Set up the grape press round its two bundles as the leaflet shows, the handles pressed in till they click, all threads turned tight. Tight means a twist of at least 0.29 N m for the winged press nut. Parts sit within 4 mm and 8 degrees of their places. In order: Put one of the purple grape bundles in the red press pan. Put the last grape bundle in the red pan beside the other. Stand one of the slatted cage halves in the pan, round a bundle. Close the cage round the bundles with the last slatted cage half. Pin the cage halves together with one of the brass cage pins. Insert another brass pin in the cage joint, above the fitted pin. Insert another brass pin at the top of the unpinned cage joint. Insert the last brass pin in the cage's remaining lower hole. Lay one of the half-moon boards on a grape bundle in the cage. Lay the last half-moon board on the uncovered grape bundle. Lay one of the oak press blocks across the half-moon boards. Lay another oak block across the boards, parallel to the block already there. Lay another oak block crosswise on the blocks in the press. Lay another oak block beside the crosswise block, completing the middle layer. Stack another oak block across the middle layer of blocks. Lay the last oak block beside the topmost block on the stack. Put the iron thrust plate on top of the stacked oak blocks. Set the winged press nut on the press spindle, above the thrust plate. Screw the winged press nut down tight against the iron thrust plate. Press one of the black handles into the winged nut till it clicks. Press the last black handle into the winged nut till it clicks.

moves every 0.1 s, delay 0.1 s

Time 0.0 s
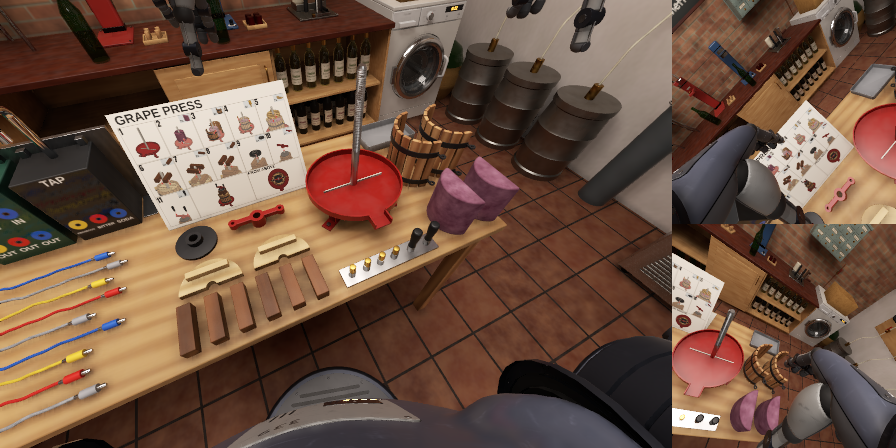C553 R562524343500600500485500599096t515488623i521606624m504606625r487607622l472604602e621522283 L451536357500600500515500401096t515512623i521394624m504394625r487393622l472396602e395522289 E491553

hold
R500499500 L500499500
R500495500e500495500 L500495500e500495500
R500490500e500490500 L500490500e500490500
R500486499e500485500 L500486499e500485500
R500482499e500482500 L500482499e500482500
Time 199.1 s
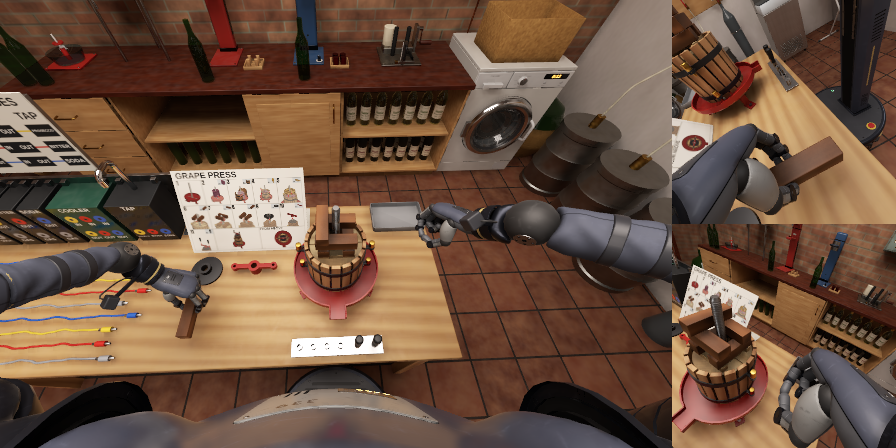C555 R549627328462592490474500597000t518539606i520551607m506544568r490541561l479540555e634557262 L399680307492597479400491498025t515474624i524434625m507434625r490460558l478459553e370575268 E500555

L537468526r500499498l500499498
L537468526
L537468526499500499500
L537467527r499498499e509491521
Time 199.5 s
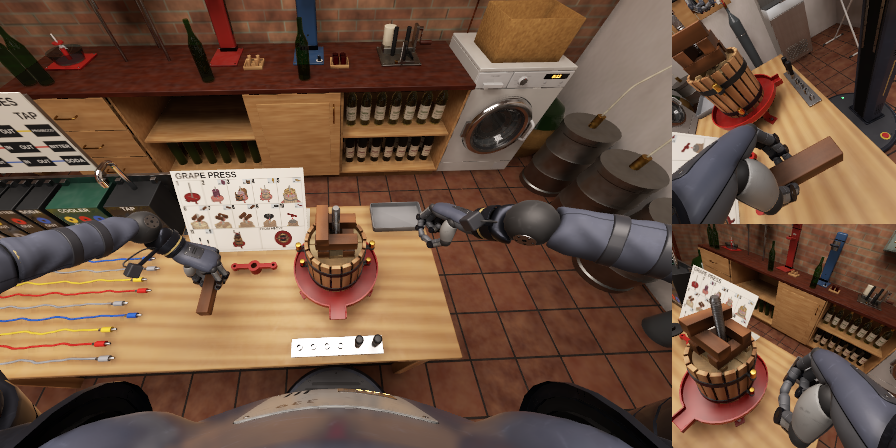C555 R549627328462592490474500597000t518539606i520551607m506544568r490541561l479540555e634557262 L415666319492597478400491498025t515474624i524434625m507434625r490459556l478458551e372571273 E500555

L536467527e510490522
L537468527e512490523
L537468526
L537468526499499499500
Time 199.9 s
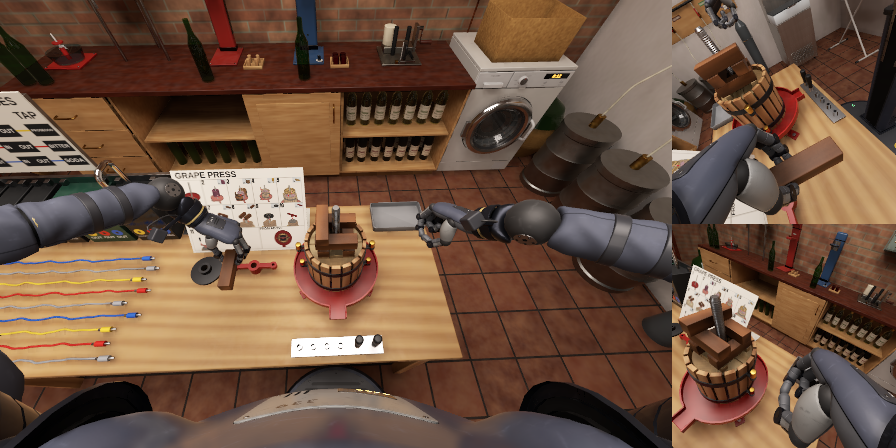C555 R549626328462592490474500597000t518539606i520551607m506544568r490541561l479540555e634557262 L431651331492597478400492498025t515474624i524434625m507434625r490457556l478458551e376566283 E500555

L537468526
L536468526
L536468527
L538469527e526489527
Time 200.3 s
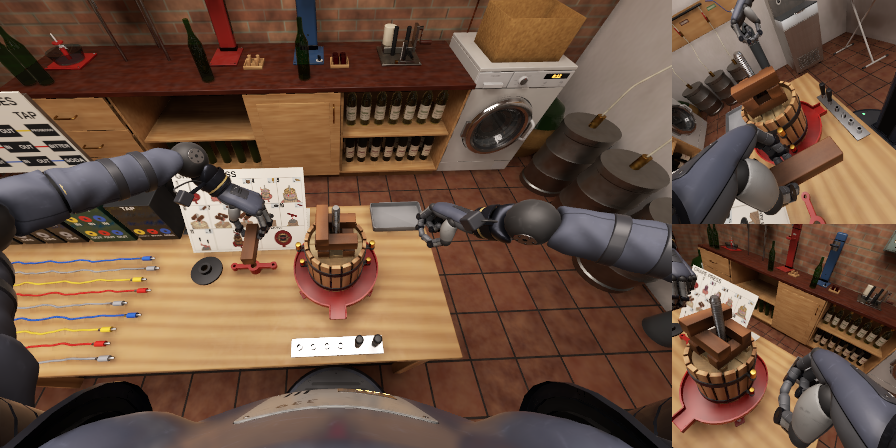C555 R549626328462592490474500597000t518539606i520551607m506544568r490541561l479540555e634557262 L447637342493597477400492498025t515474624i524434625m507434625r490457556l478458551e384563293 E500555

L539471526e529488527
L541473526e533489527
L542474525499500499500
L543477525
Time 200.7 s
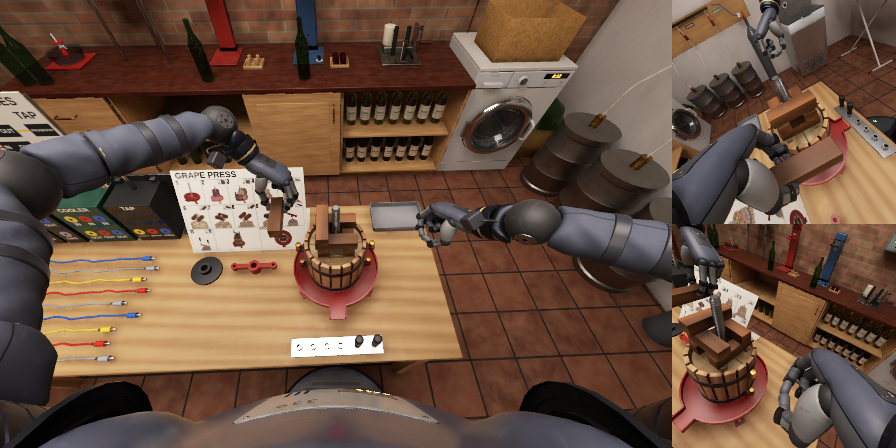C555 R549626328462592490474500597000t518539606i520551607m506544568r490541561l479540555e634557262 L464625354493597476400493498025t515474624i524434625m507434625r490457556l478458551e397559305 E500555

L544479525
L545480525500499499500
L546482524499499499500e552494518
L548488518e554495515
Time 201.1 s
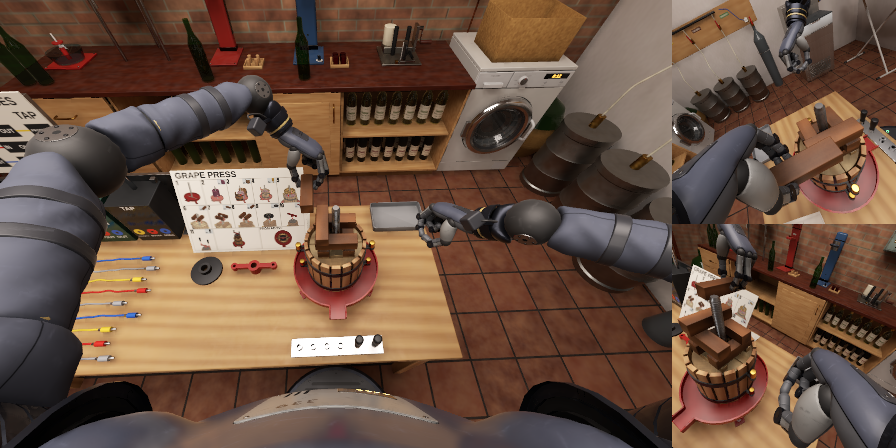C555 R549626328462592490474500597000t518539606i520551607m506544568r490541561l479540555e634557262 L484616365495597475400494497025t515474624i524434625m507434625r490457556l478458551e415557314 E500555

L549494510t500483495m499509497e549499510
L547506496e533505504
L543514483e519507502
L530518472e500507500
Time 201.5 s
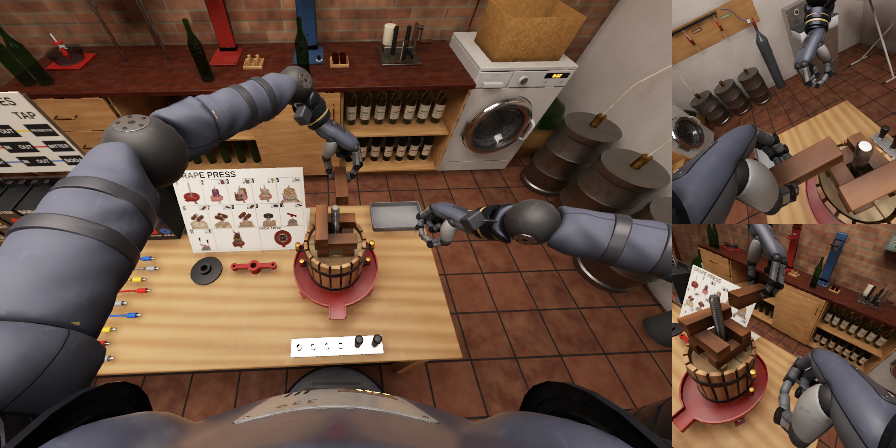C555 R549626328461592490474500597000t518539606i520551607m506544568r490541561l479540555e633557262 L505615366495596474400494497025t515474624i524434625m506434625r490457556l478458551e435556319 E500555

L516516468500500499500e485506498
L502514468e477503498
L493511471
L490506478
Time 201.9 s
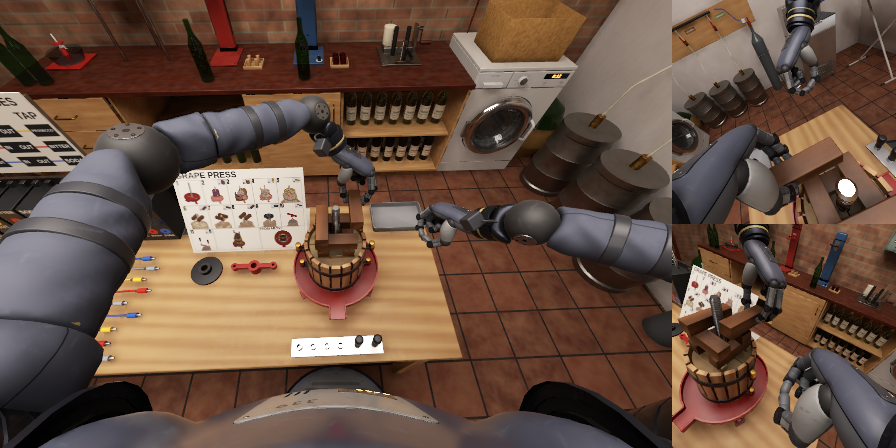C555 R549627328462592490474500597000t518539606i520551607m506544568r490541561l479540555e634557262 L511623353495596474400494497025t515474624i524434625m506434625r490457556l478458551e432559318 E500555

L491504484
L495501492
hold
hold
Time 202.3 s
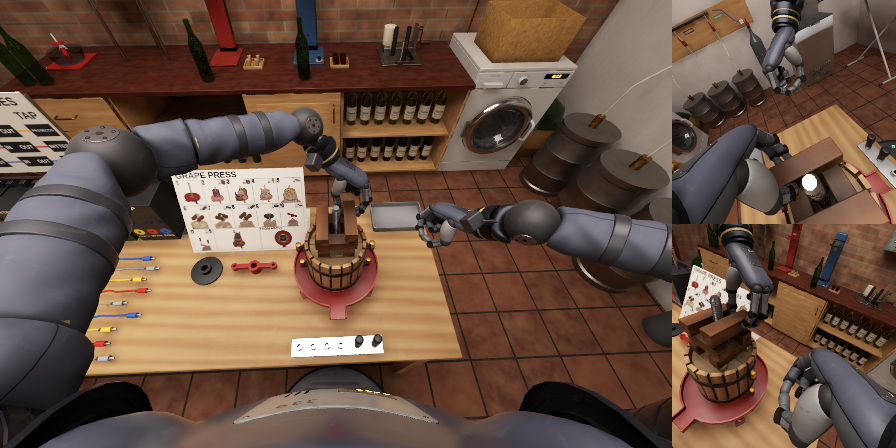C555 R549627328462592490474500597000t518539606i520551607m506544568r490541561l479540555e634557262 L508624348495597474400494497025t515474624i524434625m506434625r490457556l478458551e424559317 E500555

hold
L500502499
L499504499501500501500
L498505499502500501500
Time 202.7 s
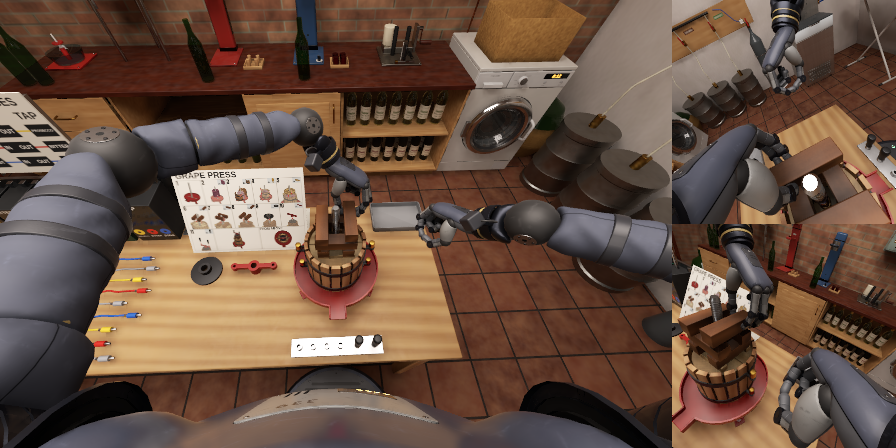C555 R549627328462592490474500597000t518539606i520551607m506544568r490541561l479540555e633557262 L508625347495597474400494497025t515474624i524434625m506434625r490457556l478458551e424559317 E500555

L499505499503500501500t501488497i499506499m500507498
L499506499t500496499i500502499m500502499
L500505500t500501500i500499500m500499500
L500504500t500502500i500498500m500498500
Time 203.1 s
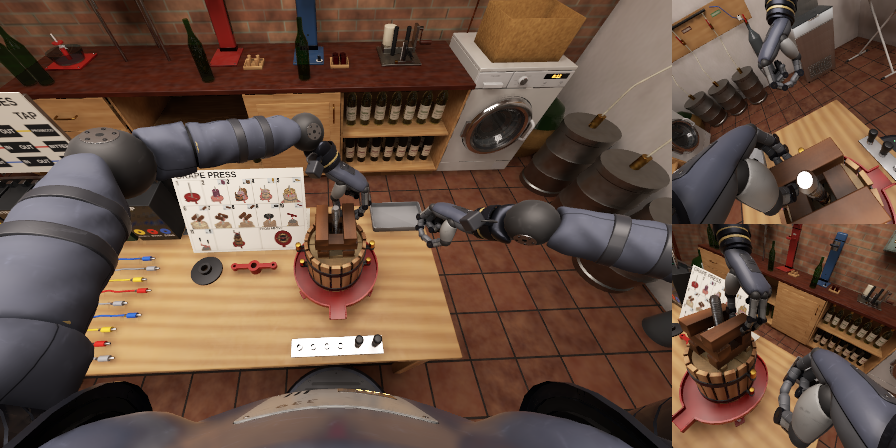C555 R549627328462592490474500597000t518539606i520551607m506544568r490541561l479540555e634557262 L507627347494597477400493497027t515475624i524433625m506433625r490457556l478458551e423560317 E500555

Lt500503500i500497500m500497500
Lt500504500i500495500m500496500
Lm500495500r500502504l500502503
Li500497500r500501504l500501503
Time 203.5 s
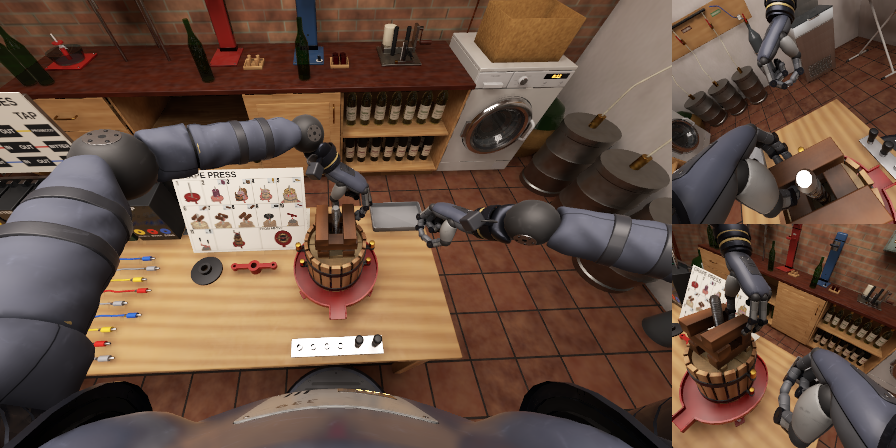C555 R549627328462592490474500597000t518539606i520551607m506544568r490541561l479540555e634557262 L507628347494597477400493497035t514479624i524429625m506429625r490457556l478458551e424560317 E500555

Lr500502507l501502505
L500498500l501501503
L500493501t501500500r500500504
L499487503r500500502l500500502
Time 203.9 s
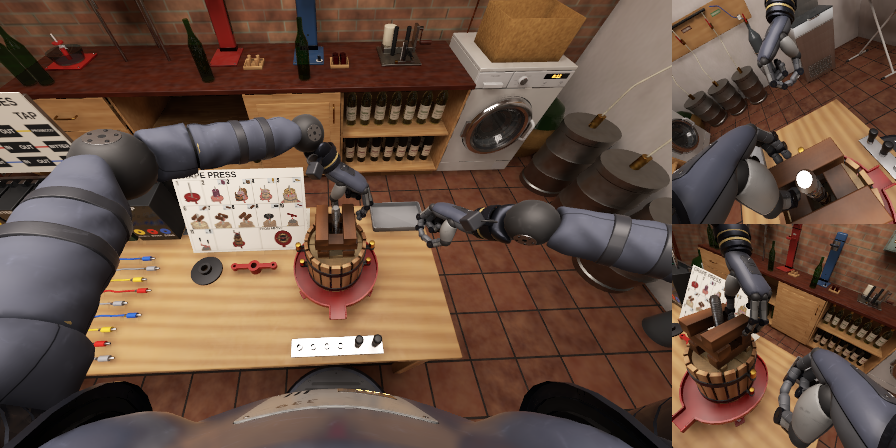C555 R549627328462592490474500597000t518539606i520551607m506544568r490541561l479540555e634557262 L507627347494597477400493497038t514480624i524427625m506427625r490460563l478460556e424560316 E500555

L495477505500498500500r500500502e494485500
L489470506500496500500r500500502l500500502e487480498
L476474505501492500500e475481494
L463485503502488500500t500504500i500495500m500496500r500500501l501500501e461485487
